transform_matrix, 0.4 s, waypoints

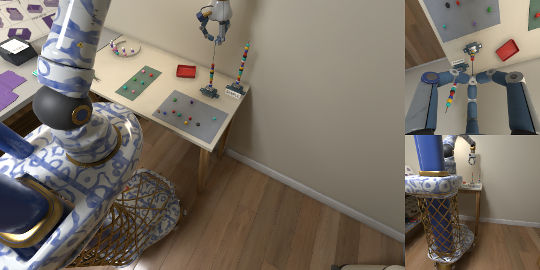R 592 -140 1057, 0 0 -100, 74 67 0, 14, tips 0 -15 132, 14 8 132, -13 7 132. Base. Camera -61 -405 1479, 50 21 -84, 47 -88 6
matrix: -0.675 0.738 0.004 0.592 0.738 0.675 0.000 -0.140 -0.003 0.003 -1.000 1.057; gripper: 0.014; thumb: 0.000 -0.015 0.132; index: 0.014 0.008 0.132; middle: -0.013 0.007 0.132
base: 0.000 0.000 0.000

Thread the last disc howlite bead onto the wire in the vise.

matrix: -0.677 0.736 0.004 0.592 0.736 0.677 -0.009 -0.140 -0.009 -0.003 -1.000 1.043; gripper: 0.012; thumb: 0.000 -0.014 0.131; index: 0.012 0.007 0.132; middle: -0.012 0.007 0.132
